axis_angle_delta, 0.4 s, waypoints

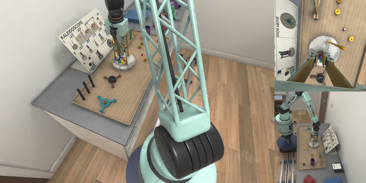R 737 -213 94, 1 0 -100, -87 -49 -1, 14. Base. Camera 38 166 718, 46 -35 -82, -61 -79 0

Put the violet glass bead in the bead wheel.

position: 0.0 0.0 -0.5; gripper: 1.0
base: 0.0 0.0 0.0
